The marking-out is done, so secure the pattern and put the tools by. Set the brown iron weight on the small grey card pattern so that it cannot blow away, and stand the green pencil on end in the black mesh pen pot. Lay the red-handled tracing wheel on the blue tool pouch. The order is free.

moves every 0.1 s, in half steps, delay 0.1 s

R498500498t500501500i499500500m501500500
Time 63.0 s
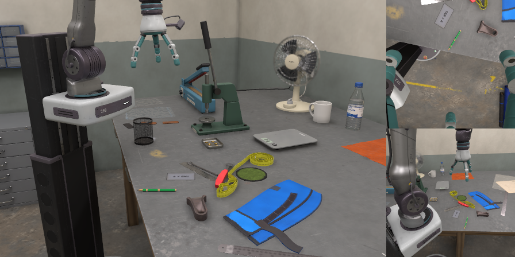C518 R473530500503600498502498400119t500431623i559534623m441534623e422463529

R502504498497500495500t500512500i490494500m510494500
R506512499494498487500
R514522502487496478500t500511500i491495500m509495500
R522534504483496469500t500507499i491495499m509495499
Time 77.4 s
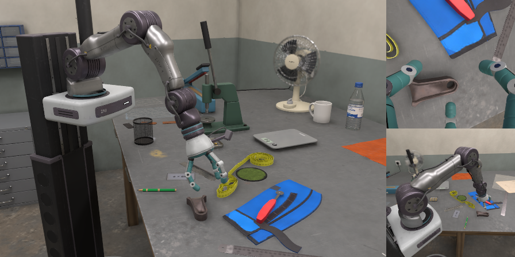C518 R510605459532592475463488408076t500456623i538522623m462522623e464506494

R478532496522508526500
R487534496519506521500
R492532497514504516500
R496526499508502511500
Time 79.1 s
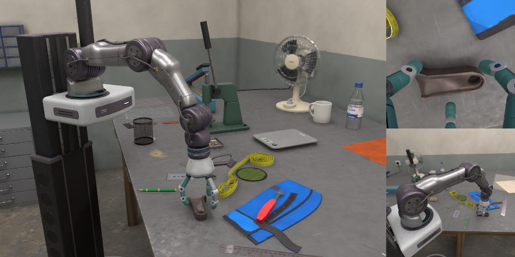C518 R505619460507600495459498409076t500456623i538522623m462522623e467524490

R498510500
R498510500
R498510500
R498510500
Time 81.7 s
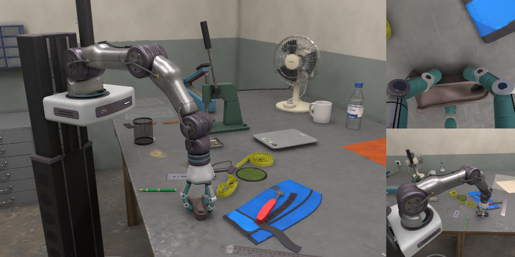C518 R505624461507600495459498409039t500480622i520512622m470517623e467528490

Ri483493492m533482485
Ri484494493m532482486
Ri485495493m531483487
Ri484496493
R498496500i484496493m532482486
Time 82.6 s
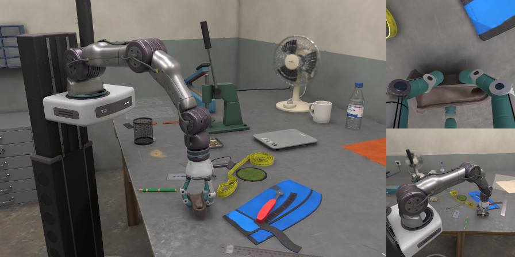C518 R504619461507600494460497408034t500483621i516509621m469518624e467524490

R485432540500478502500t499516492i476494487m539478478
R481450554500470502500t499515492i477495487m538478479
R480472560499466504500t499514492i477496488
R480486560499464504500t500516490i479488485m538478480
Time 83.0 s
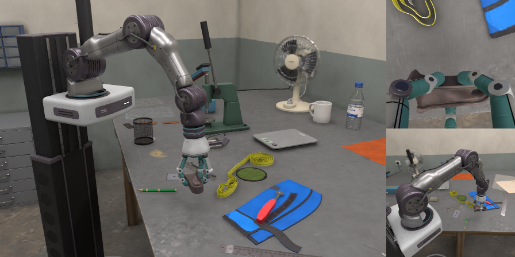C518 R501607470507600495477496403032t500485621i514508620m469518624e465509495

R480496558499464504500t500515491
R479498557500464502500
R479498557500464502500
R481498556500464502500
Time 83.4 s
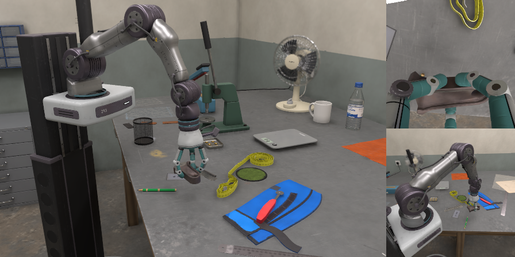C518 R498607481507600496501496400029t500488619i512507619m467519624e466502501

R481498556500466502500
R479498555500466502500
R479498555500464502500
R481498556499464504500
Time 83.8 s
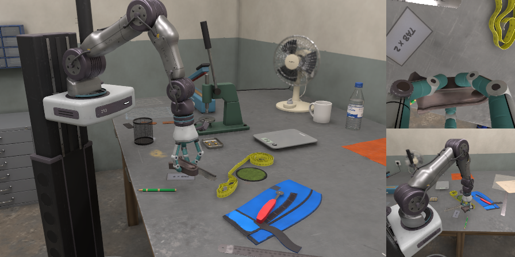C518 R494607494507600496529495405029t500488618i512507619m467519624e467498506

R481500556499464504500
R481500554500464502500
R481502552500466502500
R482506548500468502500
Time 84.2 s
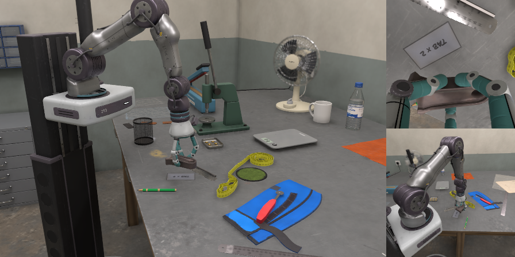C518 R490607506506600498554495416029t500488618i511507619m467519624e468496513

R483514540500472502500
R486522534500474500500
R490530525500478500500
R493534517500482500500t500511494i482490488m540477479
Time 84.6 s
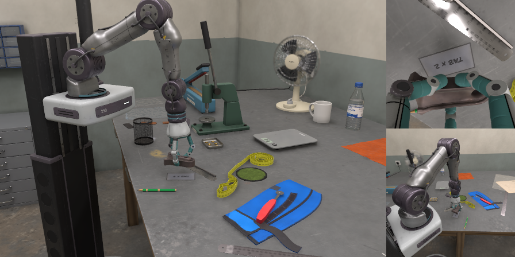C518 R487612514506600498570495429029t500488618i511507619m467519624e471497518

R494532509500488500500
R495524503500494500500
R496512499
hold
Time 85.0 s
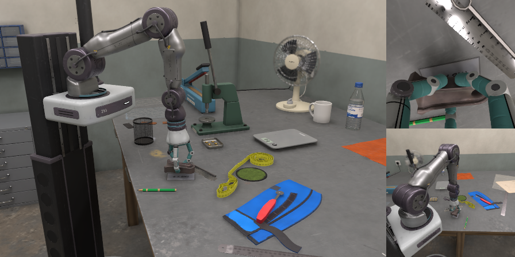C518 R487618516506600498575495434029t500488619i511507620m467519624e475504519

hold
hold
R496500497
R497504493
R497506491
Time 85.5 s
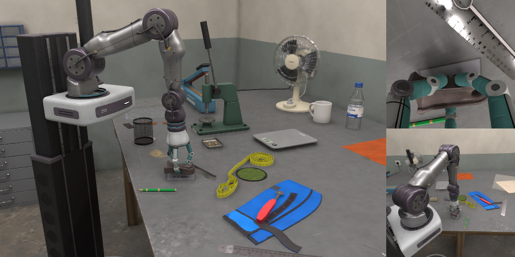C518 R486619516506600498575495434029t500488619i511507620m467519624e475505519

R497506491500502502500
R497506493
R497506495
R499506496
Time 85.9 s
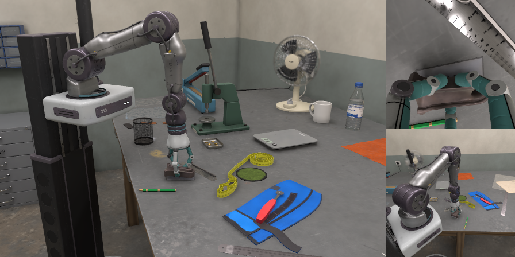C518 R487621515505600499575496433029t500488619i511507620m467519624e476507518

R498506498
R496508497
R496508499
R498508500
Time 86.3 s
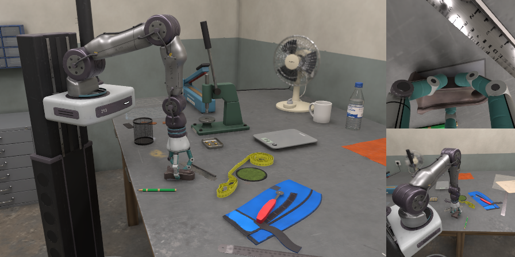C518 R487623515505600499575496433029t500488619i511506619m467519624e476509517

R498508500
R498496500
hold
hold
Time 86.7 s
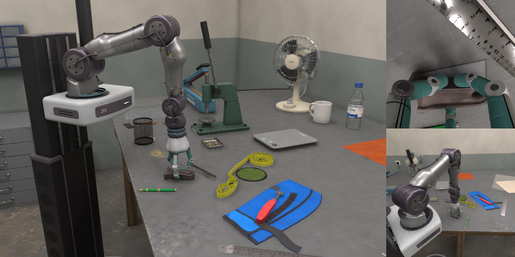C518 R486624515505600498575495434028t500489618i510506619m467519624e477509517

hold
hold
hold
R498500498500500500500t500510494i484491488m540477479
Rt500501499i493496495m531482487
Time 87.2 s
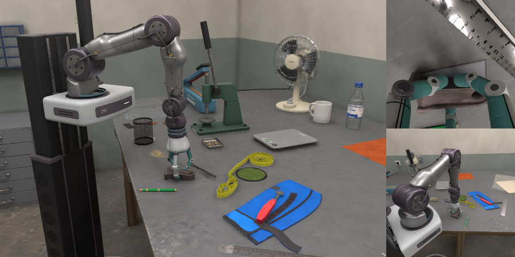C518 R487624515505600499574495433028t500489618i510506619m467519624e477509517

Rt500483504i512507503m512493497
Rt500470505i525515504m498501499
Rt500469504i528516504m496503499
Rt500474500i525515501m493504499
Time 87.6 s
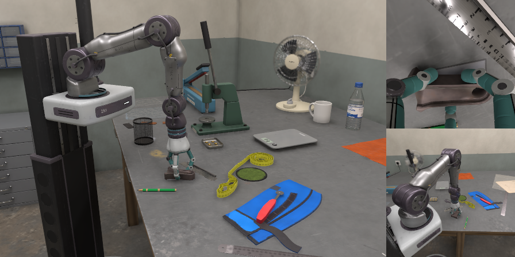C518 R487624514505600499574496433050t500469623i524514623m468518624e477509517

Rt500487499i511507499
Ri502501500m498501500
R496498499t500501500
Rt500504500
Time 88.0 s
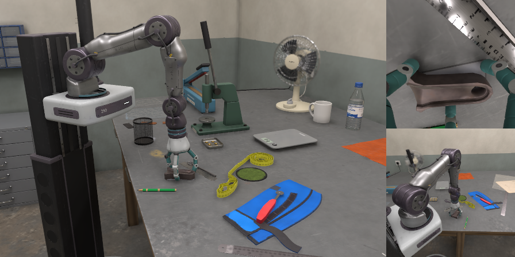C518 R487624515505600499574496433078t500452623i539523623m462522623e477509517

Rt500505501
Rt500505501
R498498500
R498496500t500501500
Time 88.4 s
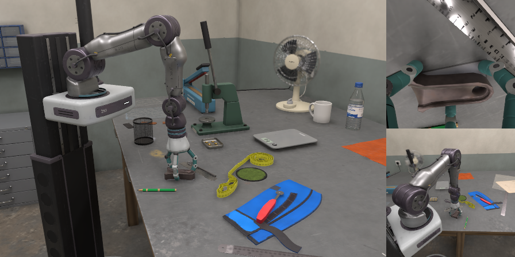C518 R486624515505600499574496433074t500457623i538522624m463522623e477509517

R498492500
R498484498
R498472498
R498458500
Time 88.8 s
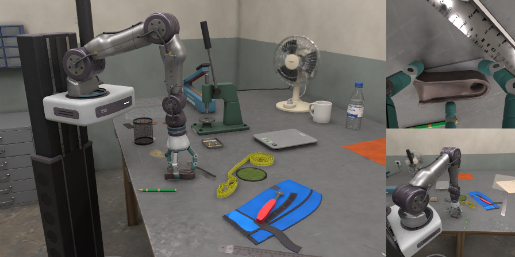C518 R487622515505600499575495433073t500457623i538522624m463522623e476508517

R496452499
R496468499
R498488500
hold
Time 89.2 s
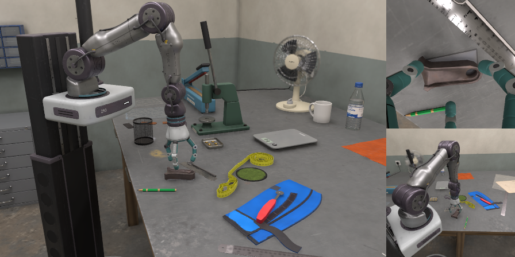C518 R486614515505600499574495433073t500457623i538522624m463522623e473500518

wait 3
Rt500498500i501500500m499501500
Rt500492501i506504501m494504501
Rt500486502i514508501m486508501
Rt500479500i519511500m481511500
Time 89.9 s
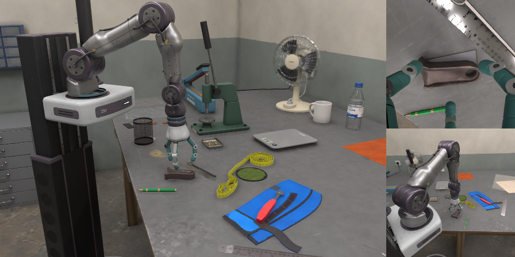C518 R487614515505600499574496433074t500456623i538522624m462522623e473500518

Rt500481499i517510499m483510499
Ri510506498
hold
hold
